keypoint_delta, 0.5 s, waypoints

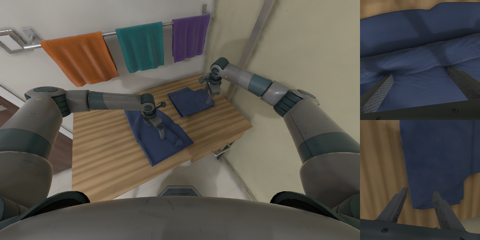R 183 583 601, -4 98 20, -19 -21 96, 60. L -159 684 401, 0 100 -1, 70 0 -71, 128. Base. Head 0 54. Camera 1483, 0 82 58, 100 0 0

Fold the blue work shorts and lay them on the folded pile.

R500500500 L533500532500500501500499501 E500500
